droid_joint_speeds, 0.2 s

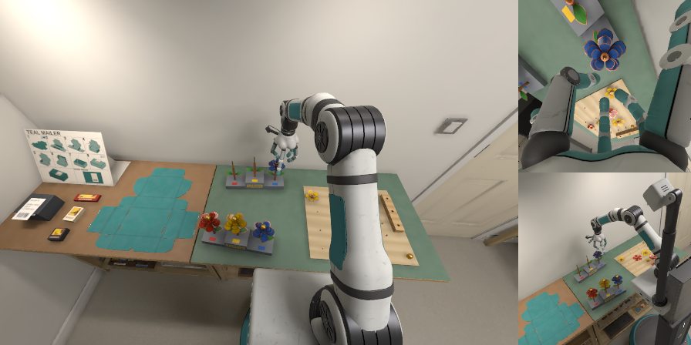R joints -10 40 81 0 59 97, 676 116 238, 0 0 -100, 6 -100 0, 34, tips 0 -25 146, 112 -36 130, 15 20 146, -15 20 146, -112 -37 130. Torso joints 802. Base. Camera 20 193 894, 64 4 -76, 7 -100 0

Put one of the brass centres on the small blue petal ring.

[0.27, -0.29, 0.61, 0.00, -0.31, -0.27, 0.79, 0.000, -0.013, 0.005, 0.011, 0.000, -0.012, 0.009, 0.008, 0.005, -0.004, 0.008, 0.005, -0.015, 0.000, -0.015, 0.000, 0.000, 0.000, 0.00]
